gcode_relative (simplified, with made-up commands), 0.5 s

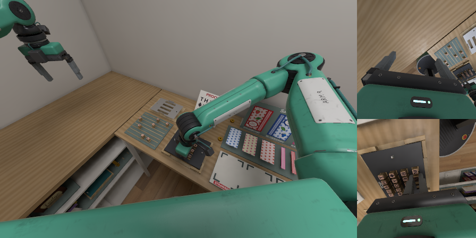R 362 -72 44, 0 0 -100, -80 60 0, 13. L 644 413 298, 0 0 -100, 0 -100 0, 110. Camera 133 -8 563, 65 -8 -76, -12 -99 0

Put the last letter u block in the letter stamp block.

T1 G91 G1 X-0.2 Y-0.3 Z-6.0 A0.0 B0.0 C0.0 S8.0
T2 G91 G1 X0.0 Y-0.2 Z0.0
